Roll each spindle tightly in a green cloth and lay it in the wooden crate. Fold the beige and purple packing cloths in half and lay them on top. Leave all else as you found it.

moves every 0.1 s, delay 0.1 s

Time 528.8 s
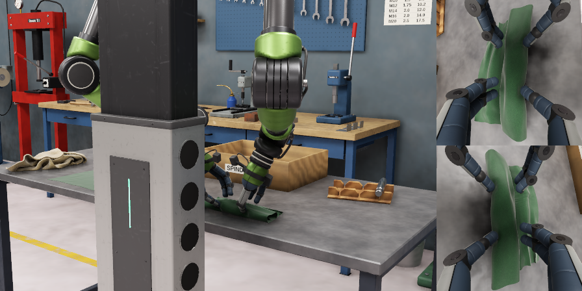C510 R523603618488583554555461573036t500473645i512526647m488526647e530515523 L504603632555583503445539426036t500527645i512474647m488474647e409515617

R500496499505500496500t500504500i500496500m500496500 L500497499505500496500t500496500i500504500m500504500
R500492500510500492500i500495500m500495500 L500493500511500492500i500505500m500505500
R500490500515500489500t500505500i500495500m500495500 L500491500516500488500t500496500i500505500m500505500
R501491501517500488500t500502500i500499500m500499500 L501491502517500487500t500500501i500501500m500501500
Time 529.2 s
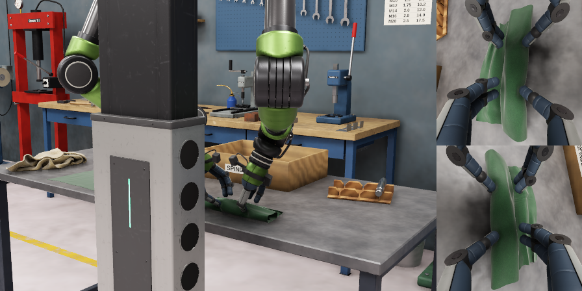C510 R523603618491582557554456572031t500475645i512523647m488524647e531514521 L504603632557582507446544428031t500525645i512476647m488476647e406515618

R502494502517500488500t500508498i500494498m500494498 L502494503516500487500t500492498i500506498m500506498
R503497505516500488500t500502500i500498500m500498500 L504496505515500488500t500497500i500502500m500502500
R504500507514500489500t500507498i500494499m500494499 L505500505514500489500t500492497i500507498m500507498
R504502507512500491500t500498501i500501501m500501501 L506502506511501491500t500501501i500499501m500499501
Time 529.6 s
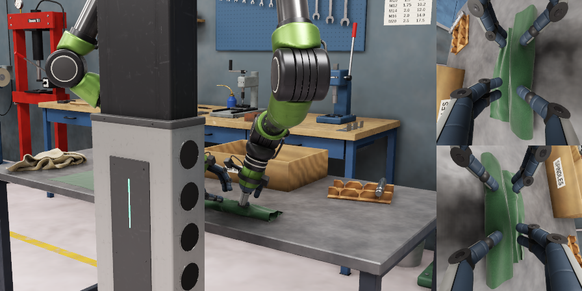C510 R523600619501570571547437562021t500481644i512519646m488519646e541510515 L505600633568570521453563438021t500519645i512481646m488481646e398511626

R503503505 L504504504507501494500
R502504503m500502501 L502504502504500497500
R502503503 L502503502t500502501
R504503505 L504503505t500503501
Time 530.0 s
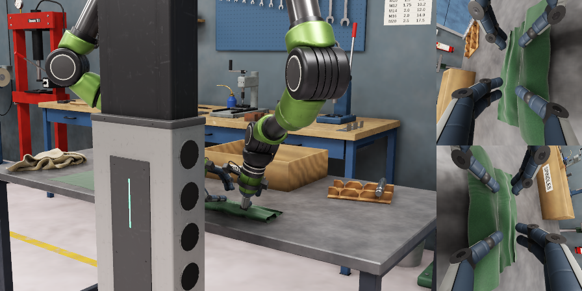C510 R525600621506562578541427555020t500482644i512519647m488519647e548510516 L506601635574562527459573445020t500518645i512481647m488481647e397511632

R507503509500500500500t500496502 L507502510t500505501
R511503513t500495502 L510502514
R512503515 L511503516t500506502
R513503516t500494502 L512503517t500506502
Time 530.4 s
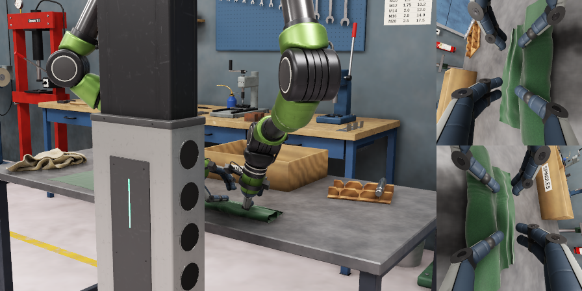C510 R526601624506562578541427554020t500482645i512519647m488520647e543511516 L508601637574561528459573446020t500518645i512481647m488481647e399512628

R513503516t500493502 L512503517
R514504517 L513503517t500507502
R514504518t500493502 L513504518
R514504517t500492502 L513504518
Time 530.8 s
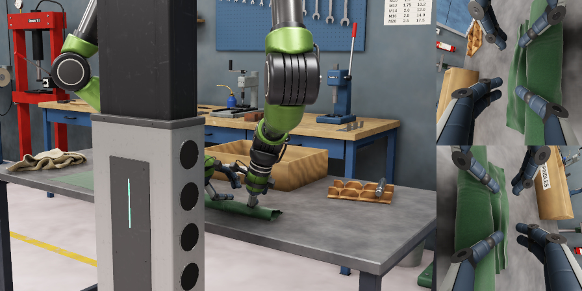C510 R530601629506562578541427554020t500482645i512519647m488520647e536513519 L512601642574562528459573446021t500519645i512481647m488480647e404514622

R514504517 L513503518t500506501
R513503516 L512503517
R511503513t500493501 L511502514
R509502510 L508502511
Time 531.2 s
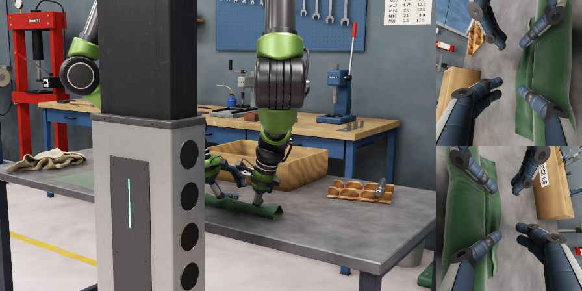C510 R534601635506562578541427555023t500479646i512519647m488520647e531516524 L516601648574562527459573445025t500523646i512480647m488480647e409516618

Rt500496500 Lt500502500
Rt500498500 Lt500501500
Rt500500499
R501502500 Lt500499500
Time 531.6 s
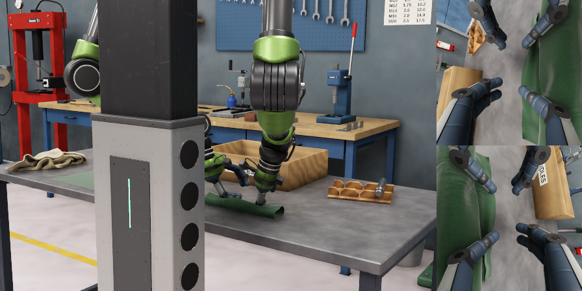C510 R537602637506562578542427555027t500475647i512519647m488520647e529517527 L518601651573562527459573445026t500524646i512480647m488480647e412517617

Rt500501499 Lt500499499
Rt500501500 Lt500498499
Rt500501500
Rt500501500 Lt500499500
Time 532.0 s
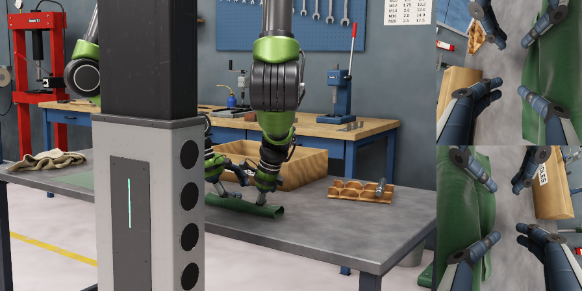C510 R537602637506562578541427555025t500477645i512519647m488520647e529517527 L518602651573562527459573445025t500523646i512480647m488480647e412517617

R500500500t500501500 L500501500
R500496500 L500497500
R499492499t500501500 L499492499
R497487496 L497487496
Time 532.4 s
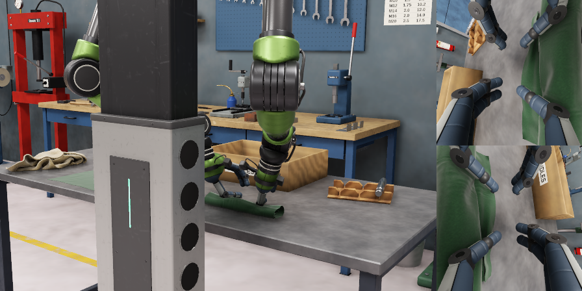C510 R537602637506562578541427555023t500479646i512519647m488520647e529517527 L518601651573562528459573445023t500521645i512480647m488480647e412517617

R493484492 L493485491
R487486483 L487487483
R480491474 L480491474
R475495467 L475495467
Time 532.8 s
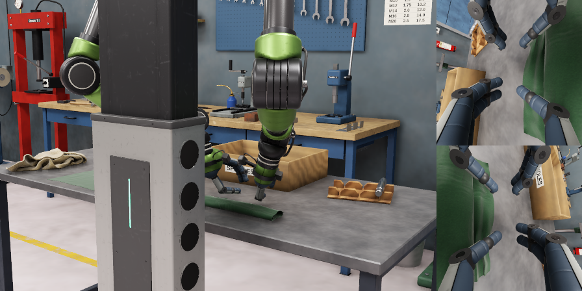C510 R535597635506562578541427555023t500479645i512519647m488520647e530515523 L517597649573562528459573446023t500521645i512480647m488480647e408515617

R474498465 L474497465
R478499469 L477499470
R483500477 L483500478
R490500487 L490501487
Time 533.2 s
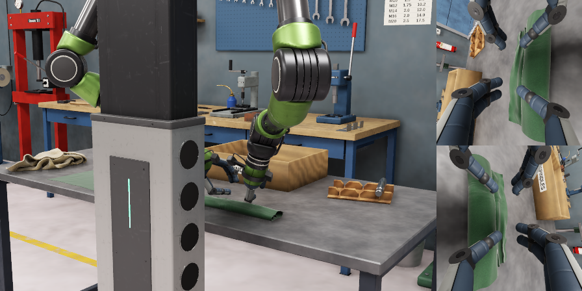C510 R527596624507562578541427555023t500479645i512519647m488520647e542510515 L509596638573562528459573446023t500521645i512480647m488480647e398511627

R495500494
hold
hold
hold
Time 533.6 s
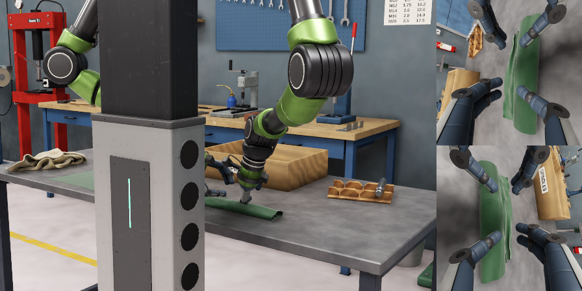C510 R525596621506562578541427554023t500479645i512519647m488520647e549509514 L506596635574562528459573446023t500521645i512480647m488480647e396510633

hold
hold
hold
L501500501
hold
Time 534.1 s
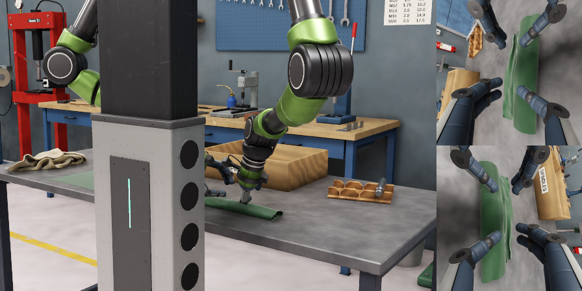C510 R525596621506562578541427555023t500479645i512519647m488520647e549509514 L506596635574562528459573446023t500521645i512480647m488480647e396510633

hold
hold
R494502494497500502500 L494502493497500502500
R489505488494500504500 L490505488494500505500
R489510487491500506500 L489510487491500507500
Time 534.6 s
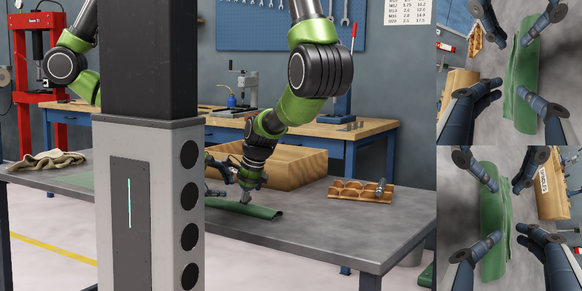C510 R524596621506562578541427555023t500479645i512519647m488520647e549509514 L506596635573562527459573445023t500521645i512480647m488480647e396510633

R492515491491500507500 L492514491490500507500
R497518497491500507500 L497518496490500507500
R499519501492500507500 L500519500492500506500
R504515506494500505500 L505515506494500505500
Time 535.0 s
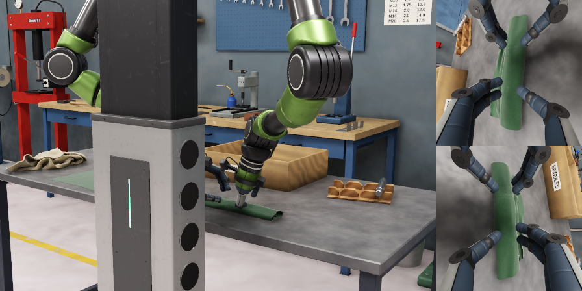C510 R521600617502570571546436561023t500479645i512519647m488520647e548509515 L503600631568570521454564438023t500521645i512480647m488480647e397510630

R508511511495500504500 L508511511496500503500
R511506515 L511506515497500502500
R512502515499500501500 L511502515
R509497511502500498500 L509497511502500499500
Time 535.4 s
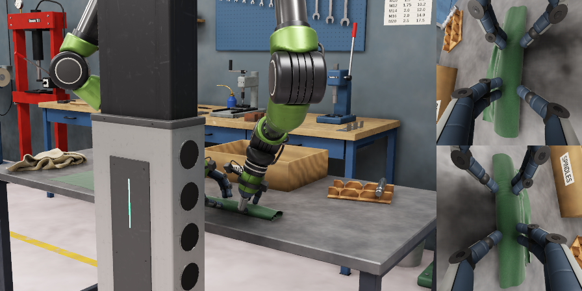C510 R523605620498574567549442565023t500479645i512519647m488520647e538513518 L505605634565574517451558435023t500521645i512480647m488480647e402513622

R505492506505500496500 L505492506505500497500
R503489503506500495500 L503489504507500495500
R503489504507500495500 L503488504507500494500
R504490506508500494500 L504490506508500494500
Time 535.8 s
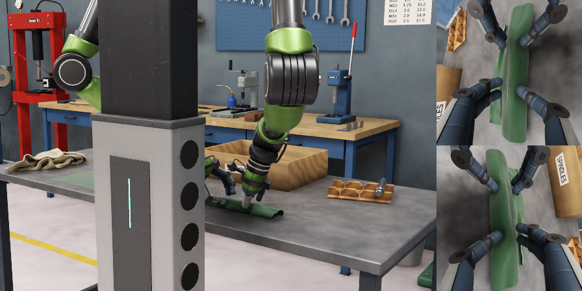C510 R525603623500572570548439563023t500479645i512519647m488520647e536513518 L507603637567572519452561437023t500521645i512480647m488480647e403513621

R506492508508500494500 L506493508508500494500
R507496510508500494500 L508497510508500494500
R509500511507500495500 L509500511507500495500
R506503509 L506503509505500496500
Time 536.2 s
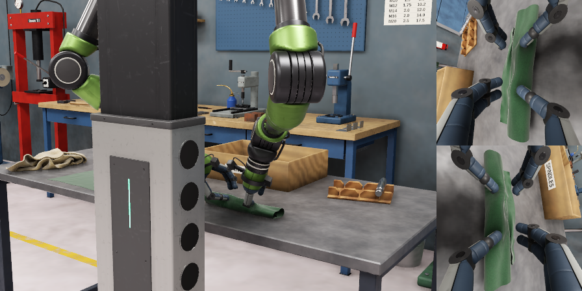C510 R527600625504566575544432558023t500479645i512519647m488520647e539512517 L509600639571566524456568442023t500521646i512480647m488480647e401513623

R504504506 L504504506
R503504504501500499500 L503504505
R505503505t500497501 L504503506
R508503509t500495501 L507503509
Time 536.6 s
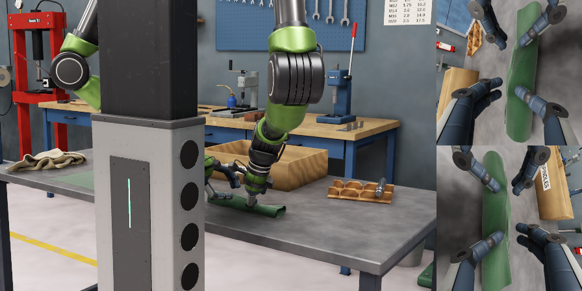C510 R529601628506562578541427554019t500483644i512519647m488520647e538512518 L511601641574562528459573446020t500517644i512480647m488480647e402513622

R511503513t500494502 L509503513t500505502
R512503516 L511503516t500506502
R513503517t500493502 L513503518t500507502
R513504518t500492503 L513504518t500508503
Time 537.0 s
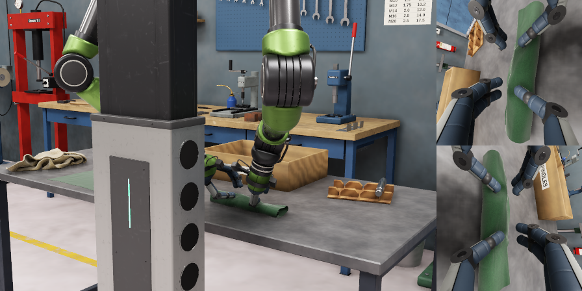C510 R531601631506561579541427554019t500483644i512519647m488520647e534514521 L513601645574561528459574446019t500517644i512480647m488480647e405514619

R514504517t500491503 L513504518t500509503
R514504517t500490503 L513504518t500510503
R514504518t500488503 L513504518t500511503
R514504518t500488503 L513504518t500512503
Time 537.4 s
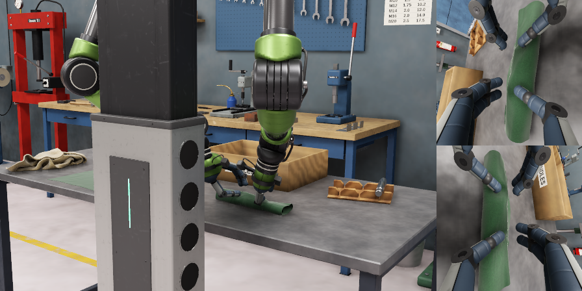C510 R535601636506561579541427554018t500484644i512519647m488520647e530516525 L517601650574561528459574446018t500516644i512480647m488480647e411517617

R514504518t500487503 L513504518t500513503
R512504515t500486504 L511504515t500514503
R509504512t500485504 L509504512
R506504507 Lt500514504
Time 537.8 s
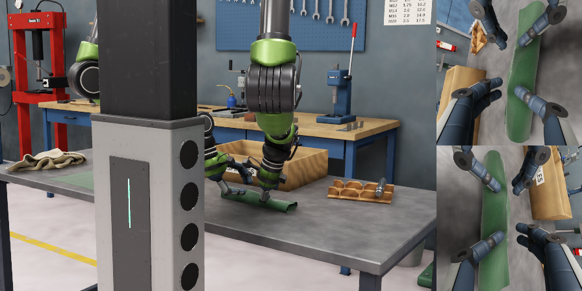C510 R539601642506561579541426554019t500483644i512519647m488520647e528518531 L521601655574561528460574446019t500517644i512480647m488480647e417518616

Rt500484503 Lt500515504
Lt500516504
Rt500484503
Rt500484504 Lt500516504
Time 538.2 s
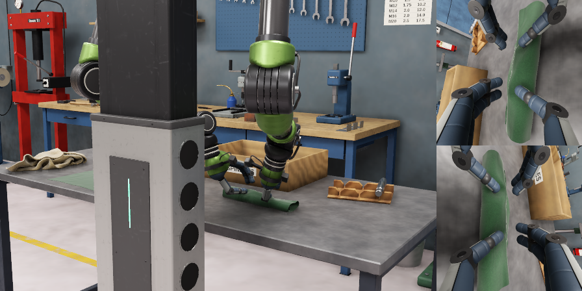C510 R541601643506561579541427554020t500482645i512519647m488520647e528519532 L522601657574561528459573446020t500518645i512480647m488480647e418519616

Rt500483504 Lt500517504
R500502500499502500500 L502502502500502501500
R499496499499506500500 L502496503500506501500t500517503
R499495499499507500500t500483503 L503494504500508501500t500517503
R500497500 L504497504
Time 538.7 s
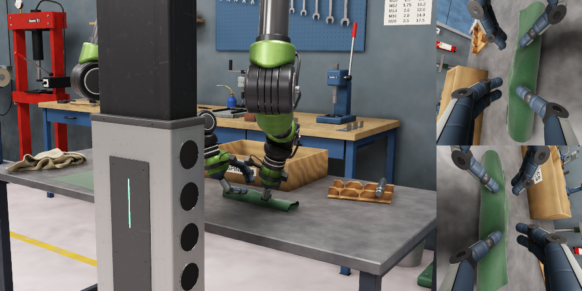C510 R541600643508562578542427553023t500479646i512519647m488520647e528519532 L523600657574562526458573447023t500521646i512480647m488480647e418519616

R501502500 L503502503
R501506500500501500500t500491501 L502506502t500508501
R501508500t500493501 L501509501t500506501
R500509499t500494501 L501510501t500505501
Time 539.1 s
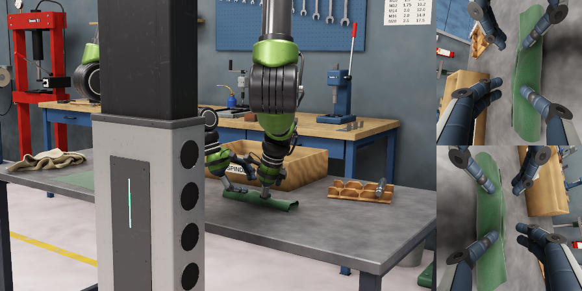C510 R541599644512562578544427551028t500474647i512519647m488520647e529518531 L524599658575562522455573449029t500527647i512480647m488480647e420520615

R502509501t500494501 L502509502t500506502
R503508503t500493502 L503507504t500507502
R507507506t500492502 L506506508t500508502
R510506510 L509506511
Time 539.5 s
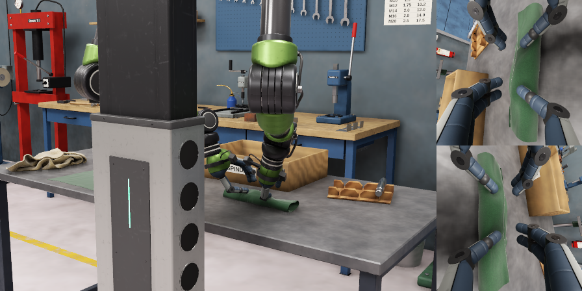C510 R541600644512561578545427551023t500479645i512519647m488520647e529519532 L524600658575562522455573449023t500521646i512480647m488480647e421520616

R512506513 L512506514
R514506515 L513506515
R514506515 L513506516
R514506516 L513506516t500511503
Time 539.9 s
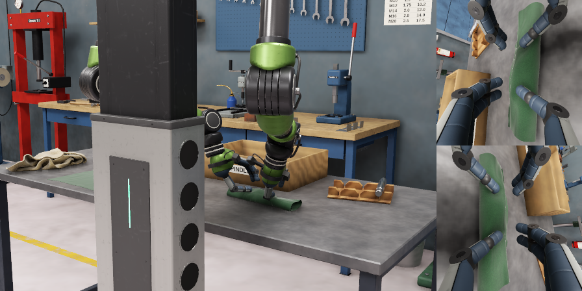C510 R544600647512562578545427551022t500481645i512519647m488520647e528520535 L527600662575562522455573449022t500519645i512480647m488480647e425521617

R514506515 L514506516
R514506515 L513506515
R515506515t500488503 L514506516t500513503
R514506515 L513506516
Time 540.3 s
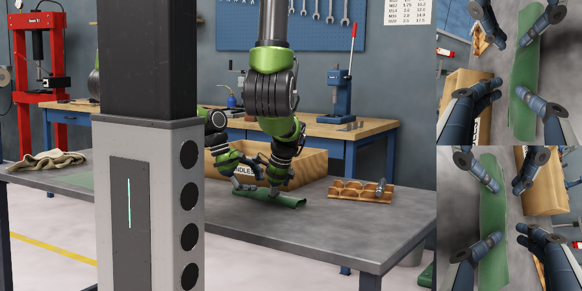C510 R548600651512562578545427551021t500481645i512519647m488520647e528521541 L531600666575562522455573449021t500518645i512480647m488480647e430522620

R513506514t500487503 L512506514t500514503
R511506511 L510506512
R508506508 L507506508
Rt500486503 Lt500515503
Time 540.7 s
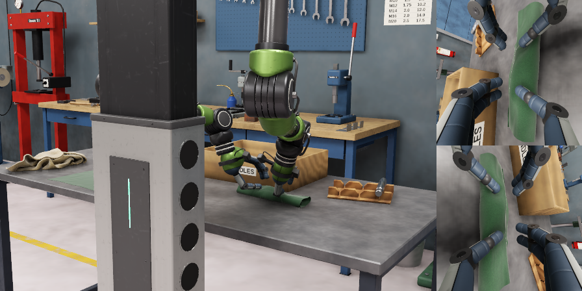C510 R552600656512562578545427551021t500481645i512519647m488520647e529522546 L535600671576562522455573449020t500518645i512480647m488480647e435523622

hold
Rt500485503 Lt500516503
hold
Lt500516503
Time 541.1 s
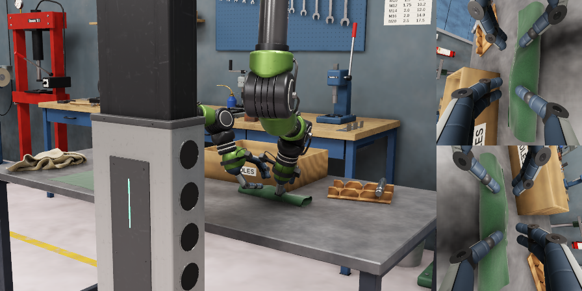C510 R553600657512562578545427551021t500481645i512519647m488520647e529523547 L536600672575562522455573449021t500519645i512480647m488480647e436524623

R502505501t500480503i500504500m500504500 L500505501t500521503i500496500m500496500
R501501500t500470501i500512500m500512500 L500501501t500531501i500488500m500488500
R501496500t500459499i500519500m500519500 L500497500499500500500t500542499i500481500m500481500
R500494499497500502500t500458497 L499494499497500502500t500543497
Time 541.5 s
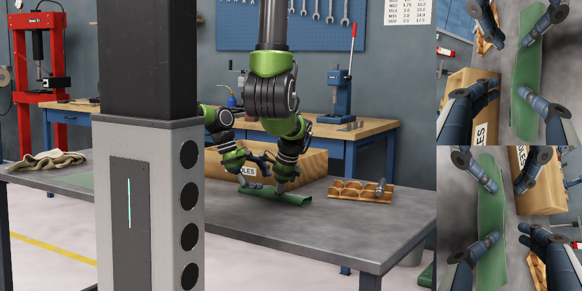C510 R553599657512561578545426551033t500475645i512526647m488526647e529523547 L536599672576561523455574449033t500525645i512474647m488474647e436524623

R499494497494500505500t500460497 L497495498494500505500t500539496
R499499497489501509500 L497499498490501510500t500533496
R500497501487501512500t500499500 L502497501487501512500t500499500
R499498500485501514500t500518502 L501497501484501514500t500481503
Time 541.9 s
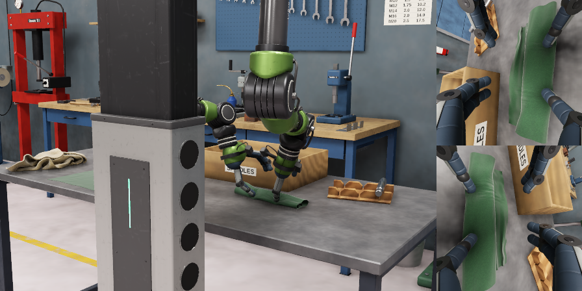C510 R553598657508568573549433556085t500436643i512538647m488538647e529523547 L535598672572568518451567444085t500564642i512462647m488462647e436524623

R499499498484501515500t500522503 L499499500483501515500t500478503
R499499498484501514500t500516501 L498499500484501514500t500485502
R499499498485501513500 L498500499486502513500
R499499499488501511500 L499500499488501511500
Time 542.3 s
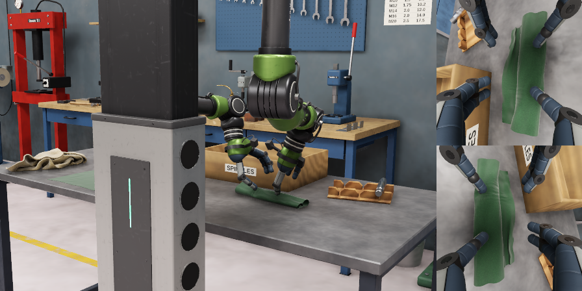C510 R553598656497580560559453565064t500457646i512538647m488539647e531524556 L535598672560580503441547434064t500542646i512461647m488461647e445525629

R499500499491501508500 L499500500491501508500
R499500499494500505500 L499500500494500505500
L499500499
hold
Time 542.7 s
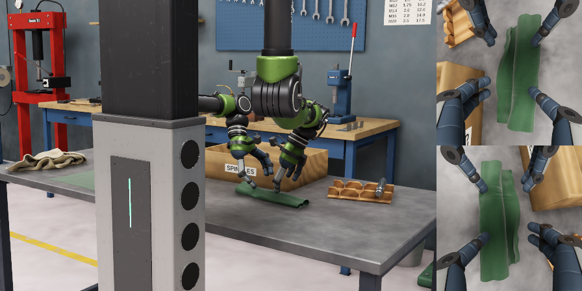C510 R552598656490585552563465569062t500459645i512539647m488539647e534524562 L535598672552585495437535431062t500541646i512461647m488461647e451524634

R499500499500500500500
hold
hold
hold
R497500497499501501500 L497500497500501501500
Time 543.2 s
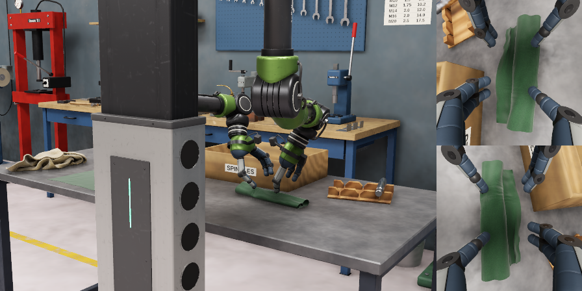C510 R552598656490585551563466569062t500459645i512539647m488539647e534525563 L535598672552585494437534430062t500541646i512461647m488461647e452524635

R493501493499502501500 L494501495499502501500
R491504491498502502500 L492503492497502502500
R491507490497501503500 L492506492496501503500
R493511493495500505500 L493511493495501505500
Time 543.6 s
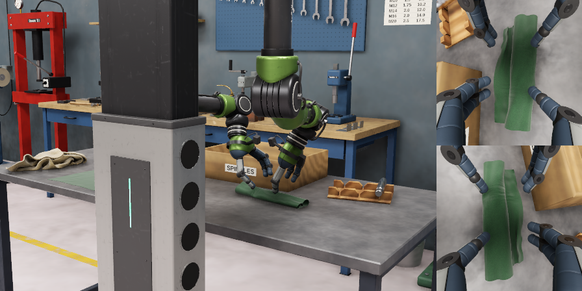C510 R551598655490586551565467569062t500459645i512539647m488539647e534524562 L534598671551586493435533431062t500541646i512461647m488461647e451524634

R496515495494500506500 L496516495495500506500
R498518498494500506500 L498519498494500506500
R499519499495500505500 L500519499495500505500
R499516500496500504500 L500515500496500504500
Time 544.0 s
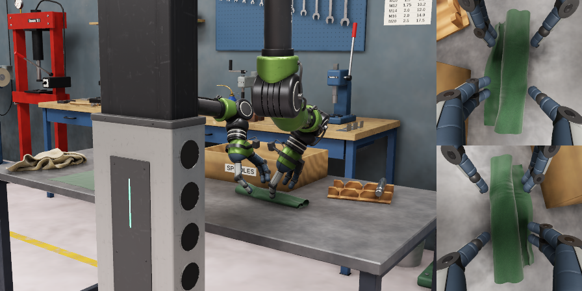C510 R549603653485588545567475570062t500459645i512539647m488539647e535525565 L532603669546588487433525430062t500541646i512461647m488461647e454524636

R499512499497500503500 L499511499497500503500
hold
L499503499
R500501499
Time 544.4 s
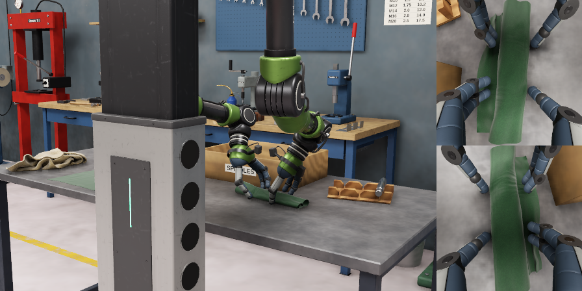C510 R549607653481589542568481571061t500460645i512539647m488539647e537524568 L532607669543589483432519429061t500540646i512461647m488461647e457523639

Lt500501500
hold
hold
R500501500500500499500t500508501i500492500m500492500 Lt500492500i500508500m500508500
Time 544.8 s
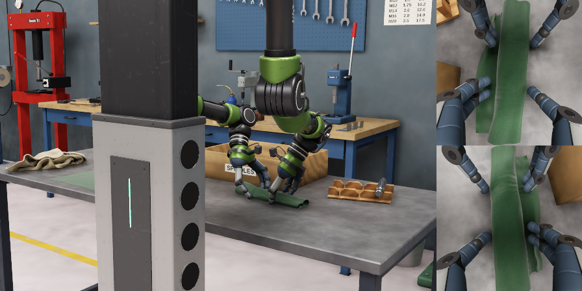C510 R549607653481589542568481571061t500461645i512539647m488539647e537524569 L532607669542589483432518429061t500540646i512461647m488461647e458523640

R501501500t500512501i500488500m500488500 L500502500t500488500i500512500m500512500
Rt500512500i500488500m500488500 Lt500488500i500512500m500512500
R501501501t500505500i500496500m500496500 L501501501t500495500i500504500m500504500
R501501501t500513496i500490497m500489497 Lt500490497i500508498m500508498
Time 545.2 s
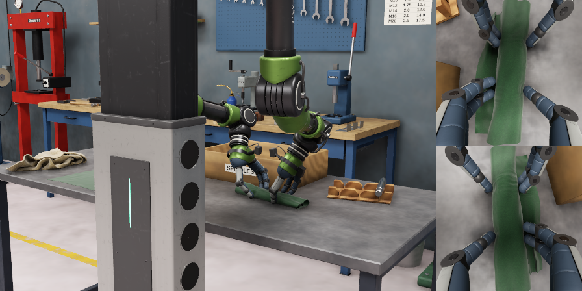C510 R549607653481589541568481571046t500468646i512531647m488532647e537524569 L532607669542589483432518429046t500532646i512469647m488469647e458523640

Rt500524491i500481494m500480494 L501500500t500478492i500517495m500518495
Rt500527489i500478493m500477493 L500500500t500469486i500525491m500526491
R500499500t500515495i500487497m500485496 L500500500t500479491i500518494m500519494
Rt500508498i500494499m500490498 Lt500488497i500510498m500513497
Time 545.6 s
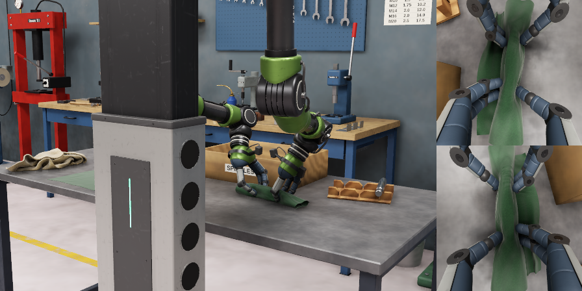C510 R549608653481589541568481571021t500482642i512518644m488522645e537524569 L533608669542589483432519429021t500518642i512481644m488478645e458523640

Rt500502501i500499501m500495499 Lt500494499i500505500m500509498
Rt500500501i500501501m500497500 Lt500500501i500500501m500504499
Rt500498501i500502501m500498500 Lt500498500i500501500m500505499
R500501500t500499501i500501501 Li500501500
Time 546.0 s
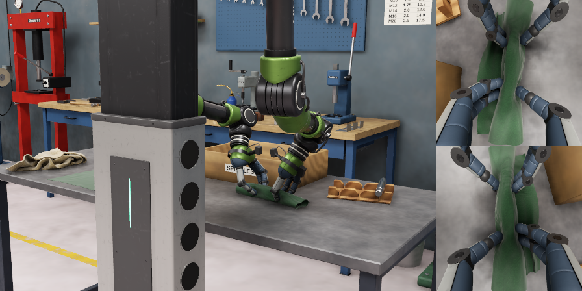C510 R549607653481589542568481571022t500481644i512519645m488521646e537524569 L533607669543589483432519429021t500518643i512482645m488478646e459523640

Lt500502501i500498501m500501500
Rt500499501i500501501m500499500 Lt500501501i500499501m500502500
hold
hold
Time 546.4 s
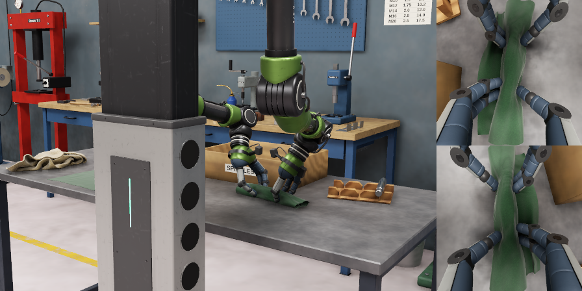C510 R550608653481589542568481571025t500479645i512520646m488521646e537524570 L533608670542589483432519429024t500520644i512480646m488479646e459523640

Lm500501500
Lt500501501
L499499499i500499500
hold
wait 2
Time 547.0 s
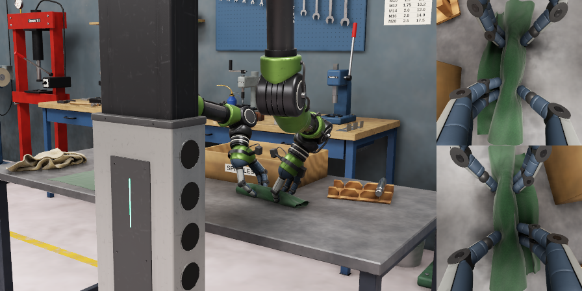C510 R550608653481589542568481571025t500479645i512521646m488522646e537524569 L533608669542589483432519429025t500521645i512479646m488479646e458523640

hold
R498500497 L497499497
R496500495 L495499494t500501500
R492499490499499501500m500499500 L492499489499499500500
R488499486 L488499484499499501500
R485499480499498501500 L484499480499498501500
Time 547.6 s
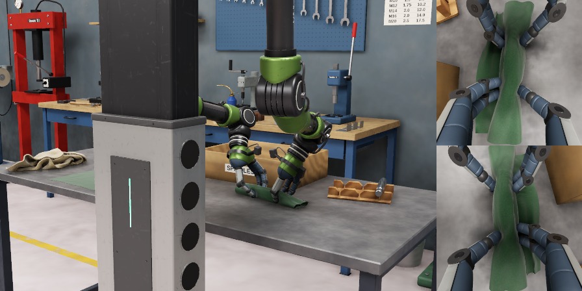C510 R549608652481589541567481571025t500478645i512521646m488522646e537524568 L531608668542589483433519429026t500522645i512479646m488478646e457524639

R482500476498498502500 L480500475498498502500
R479500473498497502500 L478500472498498502500
R477500471498497502500 L476500469498497502500
R477500470498497502500 L475500468498497502500m500501500
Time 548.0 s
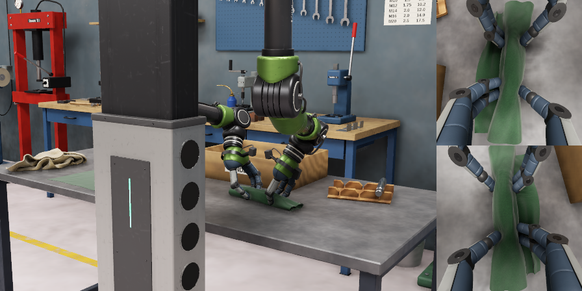C510 R544608647479589540566483573026t500478645i512521646m488522647e534524563 L527608662541589483434516427026t500522645i512479646m488478646e451524634

R477499469498497502500 L475499468498497501500
R476499469498497502500 L475499468498497502500
R476500470497497502500 L475500468497497502500
R477500470497498502500 L475500468m500501500
